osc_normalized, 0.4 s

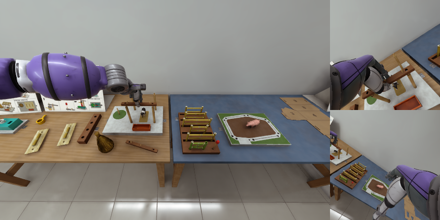R 274 -400 471, 0 0 -100, 100 0 0, 96, tips 15 -12 123, 21 106 124, 4 106 125, -13 107 122. L 580 134 183, 2 -4 -100, -100 -1 -2, 11, tips 15 -32 124, 24 -57 126, 6 -58 125, -11 -43 56. Base. Head 0 45. Camera 154 0 550, 71 0 -70, 0 -100 0

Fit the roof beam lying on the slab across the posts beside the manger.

[0.000, 0.000, 0.000, 0.000, 0.000, 0.000, -1.00, 0.000, 0.000, 0.000, 0.000, 0.000, 0.000, 0.000, 0.000, 0.000, 0.000, 0.000, 0.000, 0.002, 0.002, -0.079, 0.000, 0.000, 0.000, 1.00, 0.000, 0.000, 0.000, 0.000, 0.000, 0.000, 0.000, 0.000, 0.000, 0.000, 0.000, 0.000, 0.000, 0.000, 0.000, 0.000, 0.000]
